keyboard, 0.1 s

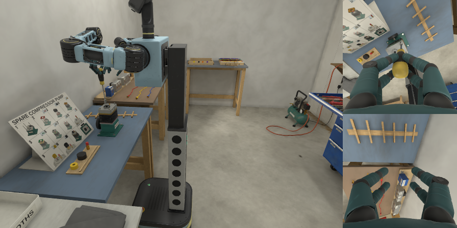R -429 342 1501, -35 93 14, -94 -34 -8, 46, tips 18 -31 131, 19 31 131, -19 31 131, -19 -31 131. L -438 282 1232, 2 100 -3, 57 1 82, 6, tips 19 12 129, 19 -10 130, -19 -10 130, -19 13 130. Base. Camera 667, 0 42 91, 100 0 0

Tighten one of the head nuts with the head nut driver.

L> d1 e12 x6
